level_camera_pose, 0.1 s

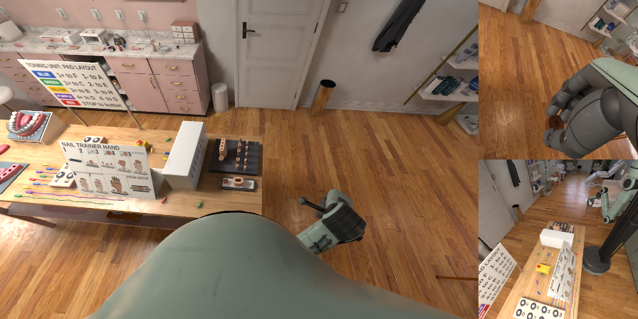R 315 644 215, 1 100 0, 68 0 73, 18, tips 20 36 148, 31 72 150, 8 74 149, -14 51 68. Base. Head -6 55. Camera 1722, 0 82 57, 100 0 0
R579661304501600500568500573018t500500500i500500500m500500500r500500500 B500500500 E500500

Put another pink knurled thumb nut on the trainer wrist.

R575661307501600500564500577003t501514496i499493498m500493497 E499500
